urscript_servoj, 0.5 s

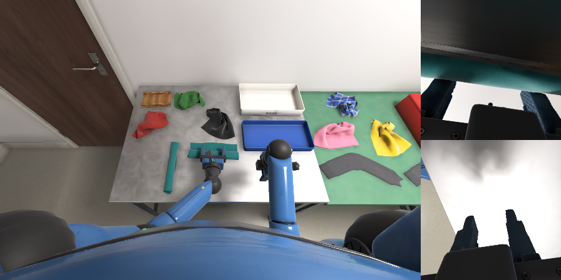R joints 2 -9 117 0 -107 -90, 371 -225 92, 0 0 -100, 100 -2 0, 40. L joints -43 0 70 -79 -39 -86, 524 -15 33, 93 -3 -37, 3 100 0, 88. Torso joints 806. Base. Head 0 60. Camera 96 0 865, 50 0 -87, 0 -100 0
servoj([0.0299, -0.1627, 2.0369, -0.0034, -1.8761, -1.5782]) # right
rq_move(148) # right
servoj([-0.7574, 0.0064, 1.2250, -1.3734, -0.6804, -1.4995]) # left
rq_move(16) # left
set_torso([0.806])
set_base([0.000, 0.000, 0.0000])
set_head([-0.0009, 1.0503])

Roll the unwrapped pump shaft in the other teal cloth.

servoj([-0.7285, 0.0471, 1.1570, -1.4062, -0.6485, -1.4648]) # left
set_base([0.000, 0.000, 0.0003])
